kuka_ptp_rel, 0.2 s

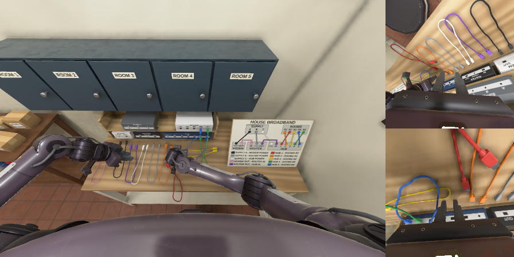R joints 30 2 -75 68 13 -67 67, 513 80 42, 57 -5 -82, 9 100 0, 16. L joints -20 66 9 116 -64 -12 56, 411 316 184, 32 -33 -89, 71 70 0, 24. Torso joints 784. Base. Head 0 52. Camera 130 3 768, 61 0 -79, 0 -100 0

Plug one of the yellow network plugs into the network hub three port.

R: PTP_REL {A1 -0.42, A2 -0.96, A3 -0.32, A4 -3.19, A5 0.07, A6 2.57, A7 0.23}
